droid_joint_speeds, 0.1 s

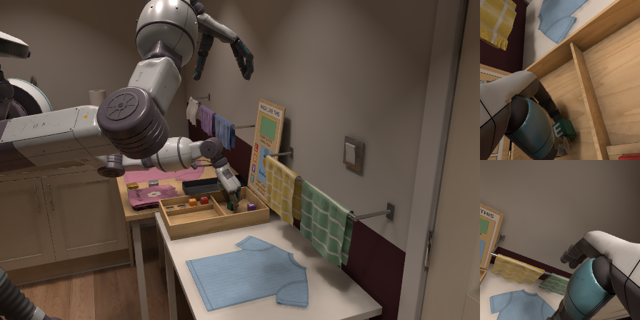R joints 120 20 -53 94 61 -114 58, 726 5 1416, 0 0 -100, 100 0 0, 119, tips 21 -14 152, 30 130 154, 6 130 155. L joints 57 43 -27 87 59 -73 -46, 786 383 836, 13 29 -95, -54 82 17, 13, tips 21 -33 153, 23 -80 155, 9 -54 81. Torso joints 478. Base. Camera 626 -1180 1543, 12 94 -31, 99 -13 -1

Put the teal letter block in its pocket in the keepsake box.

[0.00, 0.00, 0.00, 0.01, 0.00, 0.00, 0.00, 0.00, 0.000, 0.000, 0.000, 0.000, 0.000, 0.000, 0.000, 0.000, 0.000, 0.08, 0.04, 0.03, 0.10, 0.04, -0.14, 0.07, 1.00, 0.000, 0.000, 0.000, 0.000, 0.000, 0.000, 0.000, -0.009, -0.004, 0.000, 0.000, 0.000, 0.00]
